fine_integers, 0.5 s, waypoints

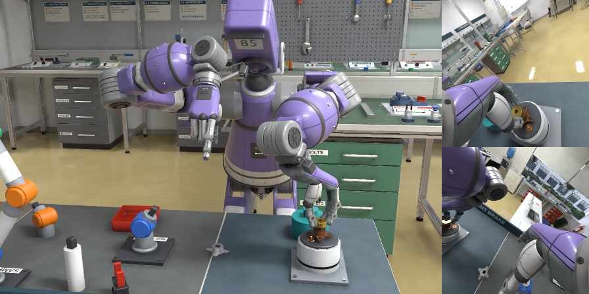R 530 -79 251, 0 0 -100, 100 0 0, 72, tips 15 -12 123, 15 105 124, 6 44 75, -10 40 66. L 592 165 115, 0 0 -100, 66 -75 0, 21, tips 15 -28 124, 24 -64 125, 6 -64 125, -11 -43 56. Base. Camera 1545 90 558, -95 -14 -29, -14 99 -1
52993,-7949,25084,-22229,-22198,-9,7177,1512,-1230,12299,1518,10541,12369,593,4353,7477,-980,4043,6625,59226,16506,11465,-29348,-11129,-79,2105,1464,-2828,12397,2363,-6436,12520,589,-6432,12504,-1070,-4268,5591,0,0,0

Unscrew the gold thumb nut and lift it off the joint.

52983,-7951,25082,-22230,-22196,-10,7193,1492,-1201,12307,1504,10565,12418,595,4351,7466,-966,4069,6626,59272,16450,11414,-30328,-8273,0,2548,1423,-2515,12405,2387,-6705,12523,588,-6629,12501,-1073,-4271,5583,-3,-13,1
